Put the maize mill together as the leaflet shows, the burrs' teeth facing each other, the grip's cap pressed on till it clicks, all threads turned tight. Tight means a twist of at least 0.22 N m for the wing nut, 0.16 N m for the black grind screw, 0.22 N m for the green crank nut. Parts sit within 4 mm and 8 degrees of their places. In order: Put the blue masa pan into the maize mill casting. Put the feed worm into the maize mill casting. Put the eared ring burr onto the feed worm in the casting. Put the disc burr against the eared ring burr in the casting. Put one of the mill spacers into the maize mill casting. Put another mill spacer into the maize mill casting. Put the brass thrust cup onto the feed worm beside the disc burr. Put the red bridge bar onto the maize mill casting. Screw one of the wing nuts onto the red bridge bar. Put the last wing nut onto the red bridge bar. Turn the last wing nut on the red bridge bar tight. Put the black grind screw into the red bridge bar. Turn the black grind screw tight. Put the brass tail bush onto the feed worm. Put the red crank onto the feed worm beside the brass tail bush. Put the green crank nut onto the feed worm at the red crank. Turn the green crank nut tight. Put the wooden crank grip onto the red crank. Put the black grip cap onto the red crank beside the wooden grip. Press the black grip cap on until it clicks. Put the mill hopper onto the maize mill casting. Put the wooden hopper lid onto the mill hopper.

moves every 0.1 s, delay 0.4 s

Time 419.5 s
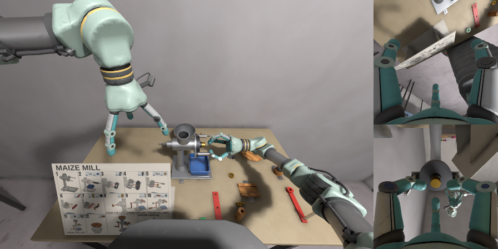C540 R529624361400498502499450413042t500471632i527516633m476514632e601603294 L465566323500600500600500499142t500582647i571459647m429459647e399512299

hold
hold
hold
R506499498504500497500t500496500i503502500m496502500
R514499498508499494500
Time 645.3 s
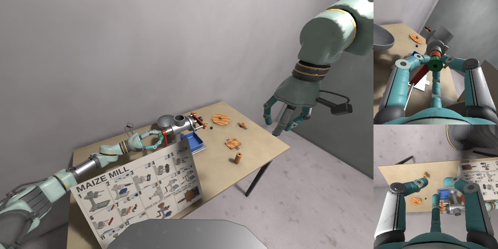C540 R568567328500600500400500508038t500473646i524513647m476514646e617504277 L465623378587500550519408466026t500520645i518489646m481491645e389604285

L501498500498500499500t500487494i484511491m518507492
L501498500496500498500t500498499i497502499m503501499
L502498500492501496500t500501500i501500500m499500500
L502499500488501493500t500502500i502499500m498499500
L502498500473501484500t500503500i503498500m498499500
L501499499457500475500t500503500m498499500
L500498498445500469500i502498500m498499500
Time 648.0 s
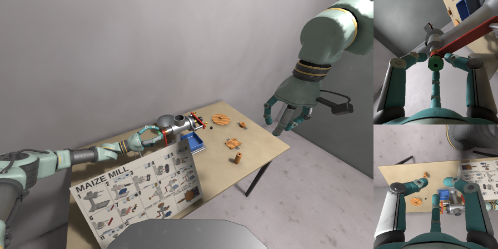C540 R568566328499600500400499508038t500473646i524513647m476514646e617504276 L464623377587500549501600498042t500529646i525486646m475486647e387580298

L500498499440500466500e505497505
L500498498440500466500e502502501
L499499498440500466500
L499499498440500465500e502502500
L500499499443500467500e502503500
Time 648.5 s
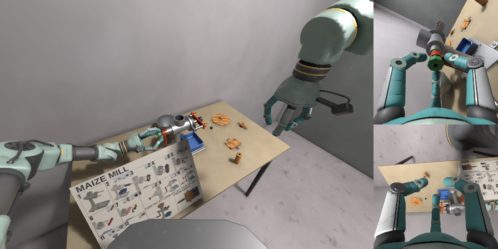C540 R568566328499600500400499508038t500473646i524513647m476514646e617504276 L464624377587500549542550425042t500529646i525486646m475486647e389574303

L500499499460500477500
L500498499479500488500
hold
L500498499
hold
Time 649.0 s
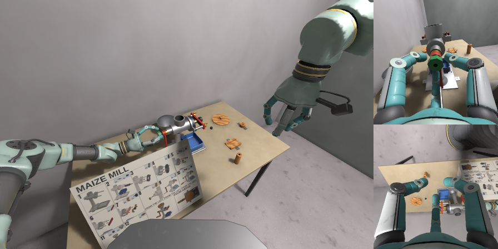C540 R568567328499600500400499508038t500473646i524513647m476514646e617504276 L464624377587500549543454423042t500529646i525486646m475486647e390574303

L500499499500500500500
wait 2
L500498498502500501500t500496500i494503500m505503499
L500498498504500502500i492504500
L500498498507500504500t500496500i496502500
L500499499512500507500t500496500i496502500m504502500
L501499499527500515500t500496500i501500500m504502500
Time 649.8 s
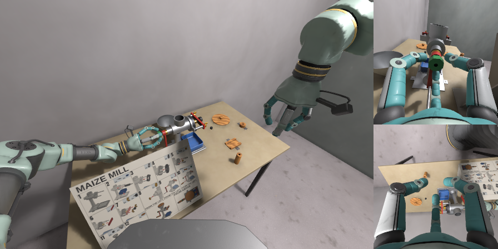C540 R568567328499600500400499508038t500473646i524513647m476514646e617504276 L464624377587500549538436433042t500529646i525486646m475486647e390575302

L501499499542500524500t500496500
L500499499554499530500t500496498i494504497m505503497
L500498499558499533500t500487494i481511491m516508492
L499498499559500533500t500484492i475514486m523510487
L499498499559500534500t500487494i480512489m520508490
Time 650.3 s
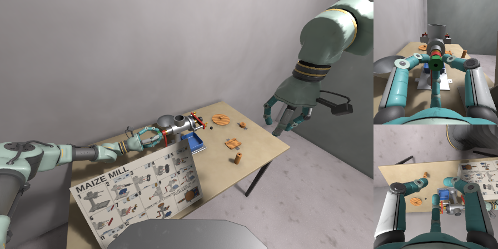C540 R568567328499600500400499508038t500473646i524513647m476514646e617504276 L464624377587500549542450425030t500523647i520488647m480489647e389576302

L499498499559500534500m520507490
L499498498559500534500t500485493i479514488m522507488
L499498498559500533500t500488495i483511491m519505491
L499498498559500533500t500486494i480513489m521506490
L499498498559500533500t500485493i478514487m524507488e502514495
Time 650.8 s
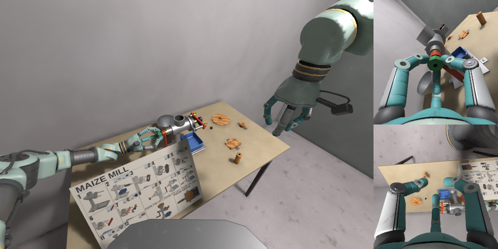C540 R568567328499600500400499508038t500473646i524513647m476514646e617504276 L464624377587500549545540420026t500521646i518488646m481492646e386582297

L500498498559500534500t500483491i476515484m526509485
L500498498559500534500i476515485m525508486
L500498498560500534500
L500499498560500533500m525508486
L500499498559500533500
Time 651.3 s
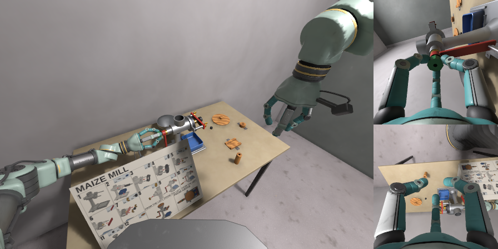C540 R568567328499600500400499508038t500473646i524513647m476514646e617504276 L464624377587500549508599485026t500521646i519489646m481491646e386589293

L500499498559500534500i475515484m526508485
L500499497559500534500
L500499498559500534500
L499500498559500533500
L499500498559500533500e507514495
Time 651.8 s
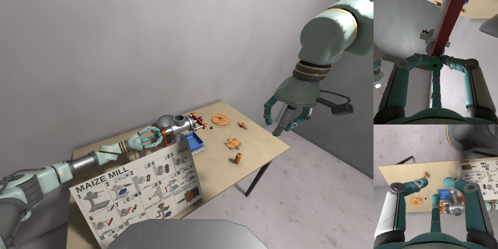C540 R568567328499600500400499508038t500473646i524513647m476514646e617504276 L464623377587500549464567564026t500520645i519489646m482491646e386595289

L499500498556500531500
L499500498540500523500i474515484m527507485
hold
hold
hold
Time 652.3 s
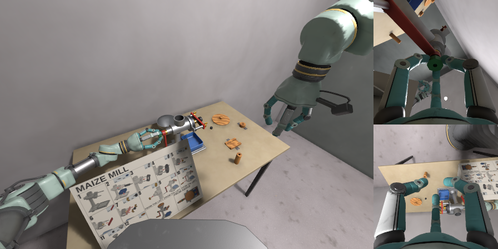C540 R568567328499600500400499508038t500473646i524513647m476514646e617504277 L464623377587500549453475584026t500520645i519489646m482491645e388601286

hold
L499499499500500500500
hold
hold
hold
L499499499497500498500t500486493i478513487m524507487
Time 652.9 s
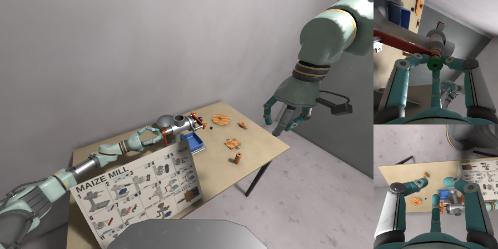C540 R568567328499600500400499508038t500473646i524513647m476514646e617504277 L464623377587500549462438569026t500520645i519489646m482490645e389603285

L499500498495500497500t500494498i490506496m511502496
L499500498492500495500t500501500i500499500m499500500
L499500498487500492500t500502500i501499500m498499500
L499500499473500484500t500503500i502498500m497499500
L500499499457500476500t500503500i503498500m497498500
L500499499446500470500i503498500
L501498498442500467500
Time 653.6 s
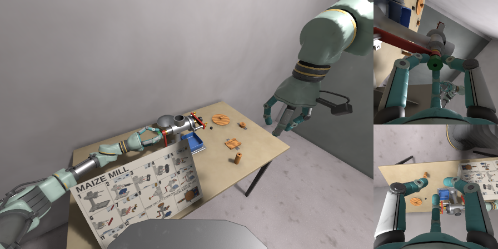C540 R568567328499600500400499508038t500473646i524513647m476514646e617504277 L464623377587500549460443572029t500522646i520489646m480490646e388603285

L501498498441500466500t500502500i502499500m498499500
L501498498441500466500t500502500m498498500
L500498499441500467500t500503500
L500498499441500467500
L500498499441500467500e500482513
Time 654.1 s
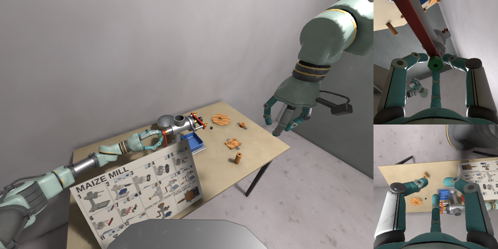C540 R568567328499600500400499508038t500473646i524513647m476514646e617504277 L464624377587500549452515586036t500525646i523486646m477488646e387600287

L500499499441500467500
L500498499441500467500
L500498499441500467500
L500498499441500466500
L500499499442500467500
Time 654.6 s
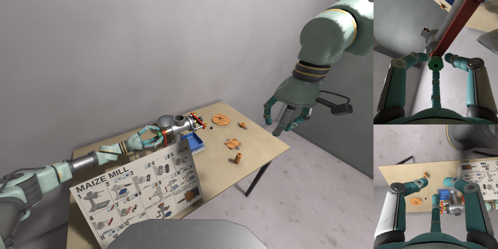C540 R568567328499600500400499508038t500473646i524513647m476514646e617504277 L464624377587500549480591536041t500529646i525486646m475486646e386594290

L500499499442500467500
L500499499441500467500
L500498499441500466500
L500498498441500466500e507484514
L501498498441500466500
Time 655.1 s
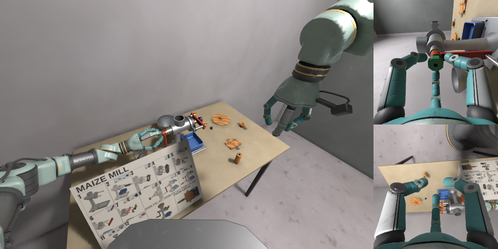C540 R568567328499600500400499508038t500473646i524513647m476514646e617504277 L464624377587500549527584453041t500529646i525486646m475486646e386587294

L500498499441500467500
L501499499441500467500
L500499499441500467500
L500499499441500467500
L500498499445500468500
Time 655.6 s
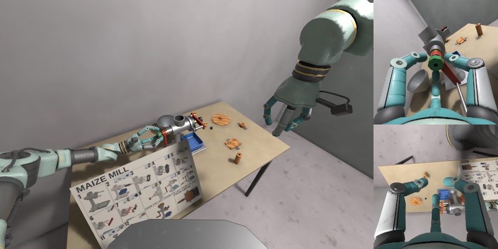C540 R568567328499600500400499508038t500473646i524513647m476514646e617504276 L464624377587500549549500413041t500529646i525486646m475486646e387580298

L500498499461500477500
L500498498479500488500
hold
hold
L500499499
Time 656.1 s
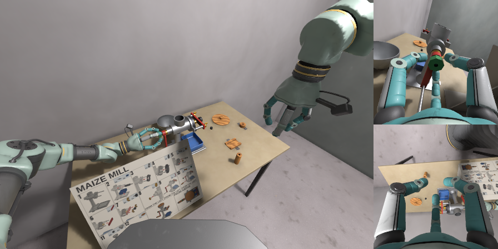C540 R568567328499600500400499508038t500473646i524513647m476514646e617504276 L464624377587500549528418451041t500529646i525486646m475486646e390574303

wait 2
L501499499502500501500t500493500i496502500m507504500
L500499498504500502500t500491500m508504500
L500499498507500504500t500496500i496502500m504502500
L500498498512500507500t500502500i496502500m504502500
L500499499526500515500i496502500m499500500e500505499
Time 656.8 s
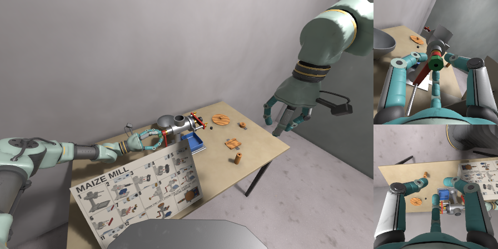C540 R568567328499600500400499508038t500473646i524513647m476514646e617504276 L464624377587500549522411460041t500528646i524486646m475486646e390573304

L500498499542500523500t500496499i496502498m505503498
L500498499553500530500t500488496i489507494m513507494
L500498499557500532500t500482493i481512489m522512488
L500498498558500533500t500482492i480514488m522512487
L500498498558500533500t500485494i483513490m520511489
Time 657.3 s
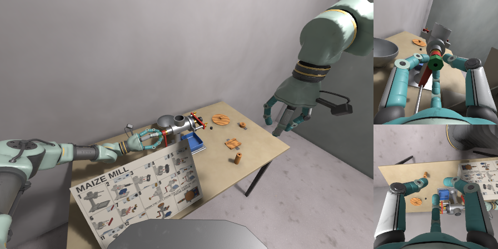C540 R568567328499600500400499508038t500473646i524513647m476514646e617504276 L464624377587500549532424444032t500525646i519488647m480489647e390574303

L500498498558500533500m519511489e499514494
L500498498558500532500t500484493i482514489m521512488
L500498498558500532500t500482491i480515487m523513486
L500499498558500532500t500481490i478516485m525514484
L500499498558500533500i479516486m524514485
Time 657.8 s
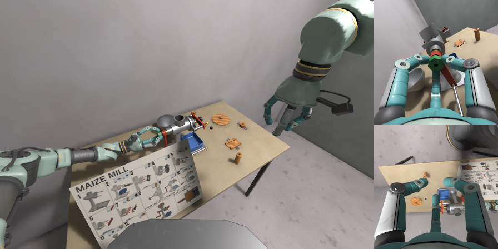C540 R568566328499600500400499508038t500473646i524513647m476514646e617504276 L464624377587500549549509413026t500521646i517487646m482490646e387579299

L500499498558500533500t500482491
L500499498558500533500
L500499498558500533500
L500499498558500533500
L500499498558500533500e503514494
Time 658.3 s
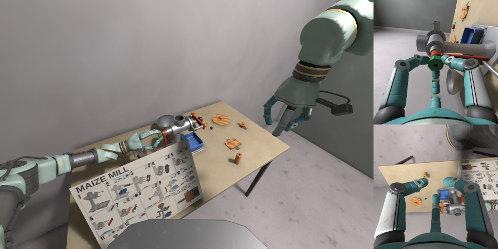C540 R568567328499600500400499508038t500473646i524513647m476514646e617504276 L464624377587500549524587457026t500521645i517487645m482490646e386586295

L500499498558500532500
L500499499558500532500
L500499499558500532500
L499499499558500533500t500484492i482515488m522513487
L500499499558500533500t500486493i484514490m519511489
